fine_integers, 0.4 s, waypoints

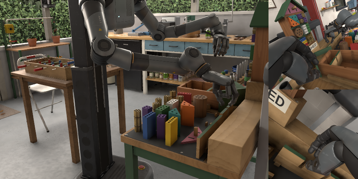R 660 -241 94, 24 -5 -97, 94 -23 24, 17, tips 16 30 124, 25 63 125, 6 63 124, -13 40 66. L 570 204 210, -7 -53 -85, -52 74 -42, 10, tips 17 -34 123, 25 -60 124, 6 -60 125, -14 -60 121. Base. Camera 702 -1224 441, -38 88 -29, 92 39 -3
65956,-24081,9443,23154,18239,2363,1700,1644,2982,12371,2499,6333,12455,560,6330,12411,-1309,4004,6634,57013,20375,21034,7447,-27264,7517,980,1653,-3353,12344,2468,-6001,12442,560,-5964,12456,-1376,-6031,12127,0,0,0

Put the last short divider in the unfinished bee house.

66044,-23999,6648,23090,18223,2439,1716,1649,2958,12374,2459,6313,12454,560,6333,12413,-1318,4003,6644,56989,20391,21056,7443,-27263,7521,955,1636,-3359,12380,2445,-5957,12528,560,-6044,12504,-1420,-6019,12129,1,0,2
